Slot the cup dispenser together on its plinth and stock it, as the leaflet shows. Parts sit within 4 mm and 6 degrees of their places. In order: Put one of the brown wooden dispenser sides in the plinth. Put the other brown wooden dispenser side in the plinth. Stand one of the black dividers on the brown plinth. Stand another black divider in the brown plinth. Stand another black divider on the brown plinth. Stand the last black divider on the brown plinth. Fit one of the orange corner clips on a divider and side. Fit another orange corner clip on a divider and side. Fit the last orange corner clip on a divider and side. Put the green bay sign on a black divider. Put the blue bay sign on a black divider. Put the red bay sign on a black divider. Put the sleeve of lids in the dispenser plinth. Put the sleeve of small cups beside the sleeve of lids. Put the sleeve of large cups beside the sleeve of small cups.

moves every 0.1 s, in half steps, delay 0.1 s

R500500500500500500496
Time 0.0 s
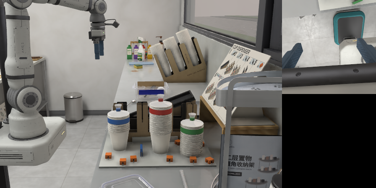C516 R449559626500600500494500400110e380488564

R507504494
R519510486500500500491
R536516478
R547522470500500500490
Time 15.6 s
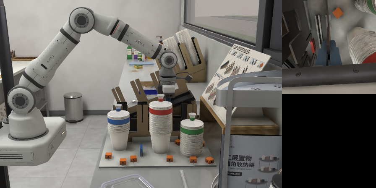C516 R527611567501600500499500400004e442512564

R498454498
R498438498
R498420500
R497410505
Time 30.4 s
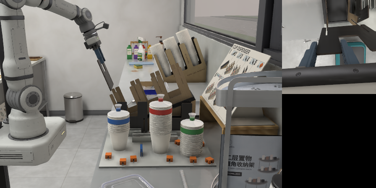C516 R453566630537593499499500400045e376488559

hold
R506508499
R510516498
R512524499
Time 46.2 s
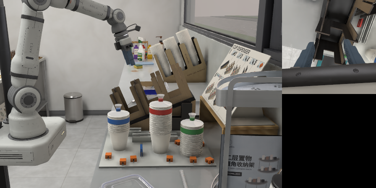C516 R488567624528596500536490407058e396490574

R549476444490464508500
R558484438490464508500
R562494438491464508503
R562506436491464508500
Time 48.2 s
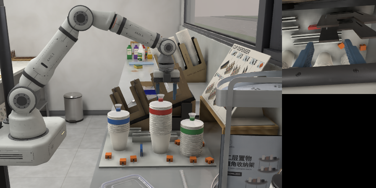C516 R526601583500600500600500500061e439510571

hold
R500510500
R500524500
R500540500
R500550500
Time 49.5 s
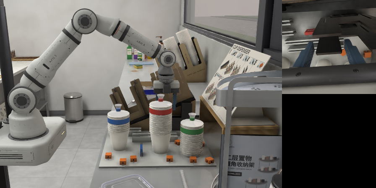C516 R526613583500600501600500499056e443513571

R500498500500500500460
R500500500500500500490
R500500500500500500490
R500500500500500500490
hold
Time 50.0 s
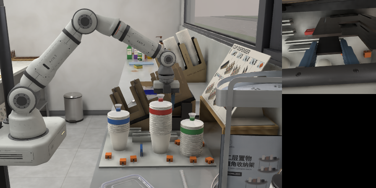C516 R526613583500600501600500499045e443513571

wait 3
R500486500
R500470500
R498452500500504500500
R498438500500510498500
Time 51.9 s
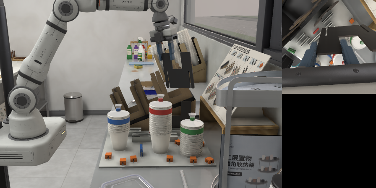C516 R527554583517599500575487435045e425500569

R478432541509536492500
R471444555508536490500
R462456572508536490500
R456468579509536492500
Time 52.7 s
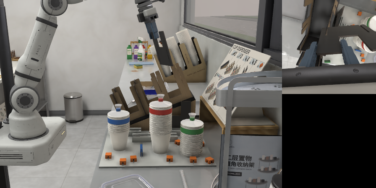C516 R514536609529596499529490405045e411495575

R457540577512532491500
R462538570511530494500
R472530551507522494500
R484520532505514497500
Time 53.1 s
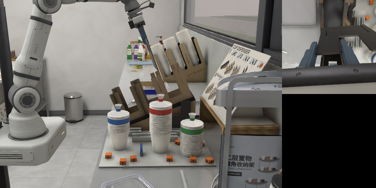C516 R505543625535594499505497400045e405493578

R493508514
hold
hold
hold
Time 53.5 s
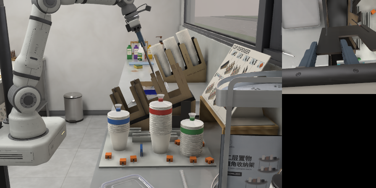C516 R503546629537593500499500400045e404493579

R504508499
R508518498
R512524499500500498500
R514526499
R514534499
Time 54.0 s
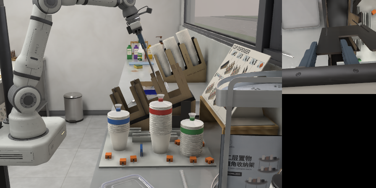C516 R505549629537593500499500400045e404493579

R516542501
R520550500
R522556499
R520556500
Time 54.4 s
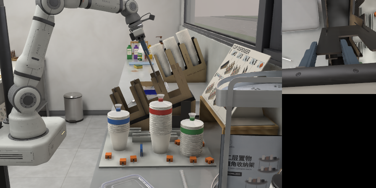C516 R508558629537593499499500400045e408494581

R520548500
R518544500
R518544500
R523550501
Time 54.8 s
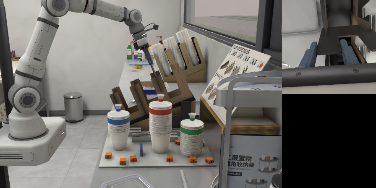C516 R512569629537593499499500400045e412497583

R525558501
R524556499
R522550499
R516536501
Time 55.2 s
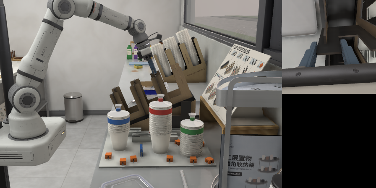C516 R517580629537593499499500400045e418499585

R512524499
R506512501
hold
hold
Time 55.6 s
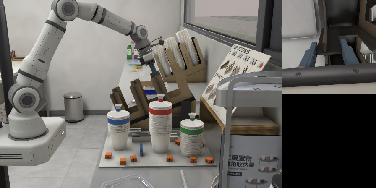C516 R519586629537593499499500400045e420501586

R504502499500500500513
hold
hold
hold
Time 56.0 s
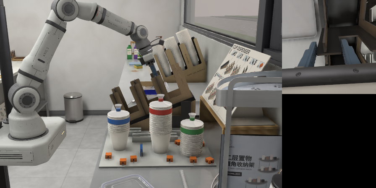C516 R519586629537593499499500400052e420501586

hold
hold
hold
hold
R494488501
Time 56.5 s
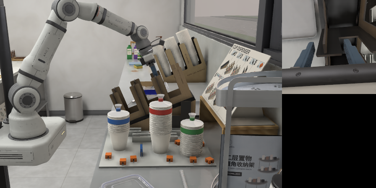C516 R519586629537593499499500400058e421501586

R488472501500498500500
R478448501498496500500
R471428498497490503500
R472418494493480506500
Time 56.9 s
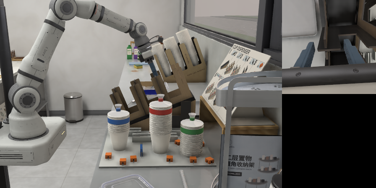C516 R517581629537593499501499400058e418499585

R479418486490470508500
R495428477490466510500
R510440469490464510500
R526454458490464508500
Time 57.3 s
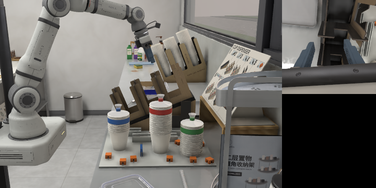C516 R513564626532595500520494402058e413497582

R538466449491464508500
R554478439491464508500
R567486432491464508500
R573494429492464510500
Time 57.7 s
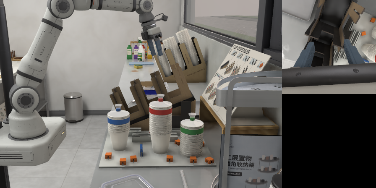C516 R521556616526596502546489412058e419499579

R573498429493464508500
R570506434493464508500
R563516441495464507500
R555528449495464507500
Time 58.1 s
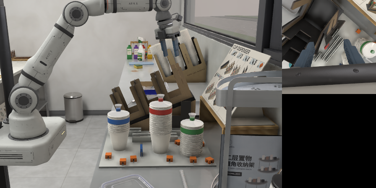C516 R536555601519598503568489427058e435507577

R548536455495462507500
R538548465495462505500
R531560473497464505500
R522570481497464507500
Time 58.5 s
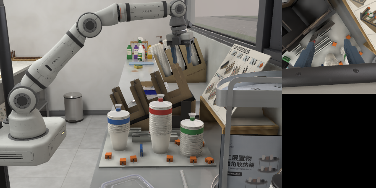C516 R546563591513599505586492449058e448518574

R518580488497462507500
R512592497499462506500
R503598503499464506500
R499596504499466506500
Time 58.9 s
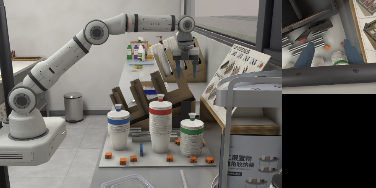C516 R550580589506600506597496475058e454525573

R497590507501470506500
R499566506501478504500
R498540502500486502500
R498516502
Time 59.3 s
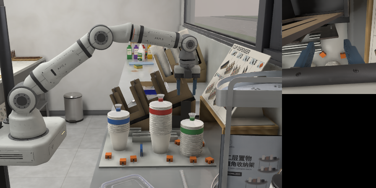C516 R550599590500600507600500496058e458529574

hold
hold
hold
hold
R500510500
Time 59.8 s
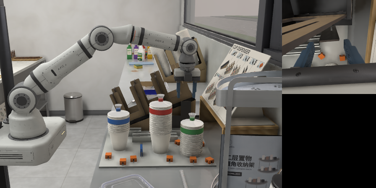C516 R550601590500600507600500499058e458530574

R500524500
R500542502
R501550504
R501544504
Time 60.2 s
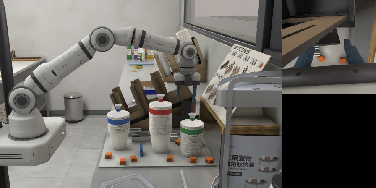C516 R550607590500600507600500499058e459531574

R499532504502500500500
R498514502
R500504500
hold
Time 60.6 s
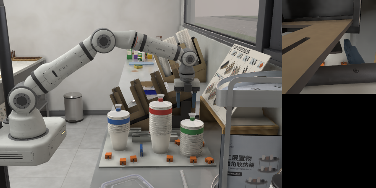C516 R550613591500600508600500499058e460532574

R500500498500500500460
R498500498500500500460
R500498500500500500460
R500498500500500500460
R500500500500500500460
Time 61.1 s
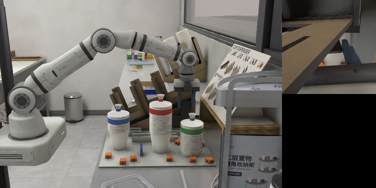C516 R550613591500600508600500499046e460533574

R498500500500500500490
R500500500500500500490
R500500500500500500490
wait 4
R500486500
R500472500
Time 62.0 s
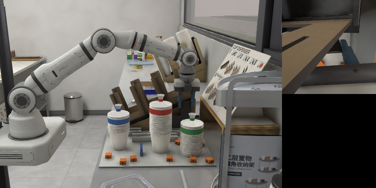C516 R550613591500600508600500499045e460533574

R500450498500502498500
R499434494500508498500
R499414488499518496500
R498402482499526496500
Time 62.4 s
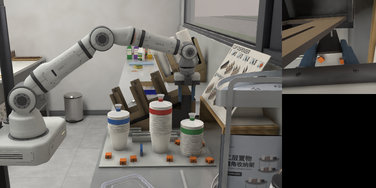C516 R550603591501600508600499496045e458530574

R499392478499530494500
R499392478501532494500
R499392478501532494500
R498390480501532494500
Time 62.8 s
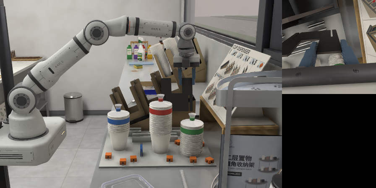C516 R550582586507600506597495475045e454524571

R493392485501532494500
R488392490503534493500
R479392498502534491500
R471394506504534491500
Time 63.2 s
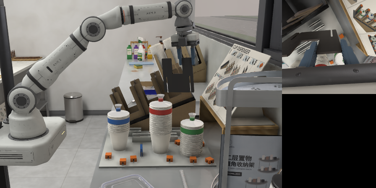C516 R549559583513599505588491453045e451520570

R463398516504534491500
R456402522505536493500
R447410532507534492500
R443416539507532492500
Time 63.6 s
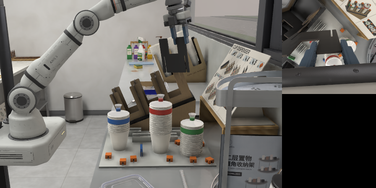C516 R542537586521598503572487432045e444514572

R436422544507532492500
R438430546507534492500
R445446547508534490500
R454464543510534490500
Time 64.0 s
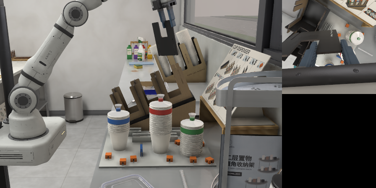C516 R529520595528596502552487416045e432505575

R467488538512534491500
R482510530512536491500
R501536522510536492500
R512554518512534489500
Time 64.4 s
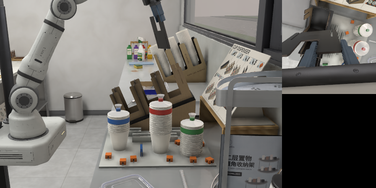C516 R522517603535594501528491404045e420499576

R524570509512530489500
R528574504510526492500
R525560501507520494500
R516538501505512497500
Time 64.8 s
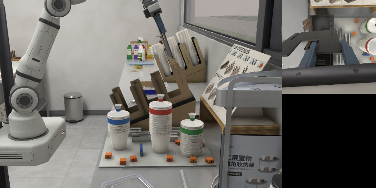C516 R526531605541591500505498400045e416497575

R506516501
hold
hold
R504508499500500498500
